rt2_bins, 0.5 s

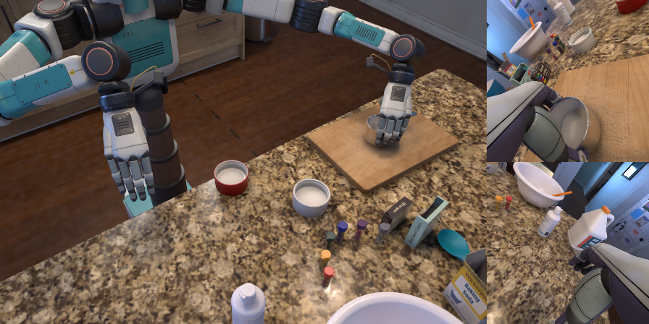R 521 -200 201, -1 1 -100, 96 -27 -1, 93, tips 15 -10 122, 21 103 119, 4 105 123, -13 106 120, -28 101 98. L 608 445 58, -1 1 -100, -64 76 2, 70, tips 16 -5 123, 21 -95 122, 3 -85 123, -12 -82 120, -28 -83 106. Camera 1078 -328 774, -58 39 -71, 56 83 -1

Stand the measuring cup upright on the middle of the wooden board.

0 128 128 128 128 128 128 0 128 128 128 128 128 128 128 128 128 128 128 128 128 128 128 128 130 123 128 128 128 106 128 128 128 128 128 128 128 128 128 128 128 128 128 128 128
